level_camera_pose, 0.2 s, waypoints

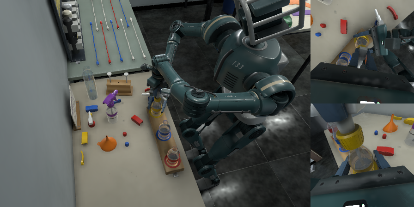R 47 1011 783, -24 39 -89, -97 -1 26, 66. L 48 897 800, -2 100 1, 69 1 72, 20. Base. Camera 1087, 3 78 63, 100 -4 0
R512753446476539411403499526066 L512724450498600501569501572020 B500500500

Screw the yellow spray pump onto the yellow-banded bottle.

R512753446476539411403500526066 L512724450498600501569500572000
